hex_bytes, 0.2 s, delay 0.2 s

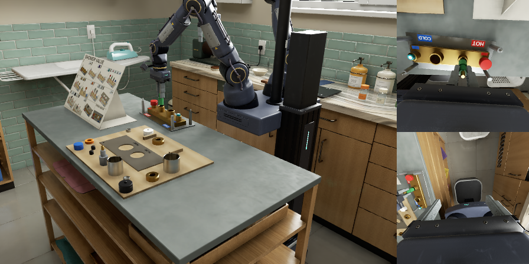R 59 217 1783, 0 100 0, 76 0 65, 110. L -174 450 1544, 0 100 0, -60 0 80, 17. Base. Camera 563, 0 38 92, 100 -1 0

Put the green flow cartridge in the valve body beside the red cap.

80080080080080080000080280083C800800800EE6800800800
